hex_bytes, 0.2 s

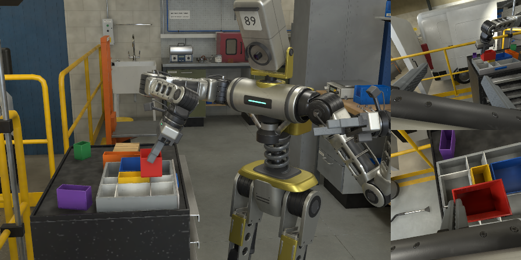R -132 437 1266, -50 86 -6, -12 0 99, 2. L 332 300 1103, -100 7 -5, -2 41 91, 110. Base. Camera 586, 0 27 96, 100 0 0

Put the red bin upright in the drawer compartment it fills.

7096B47D77DF804823FF4800800800800800800000800800800
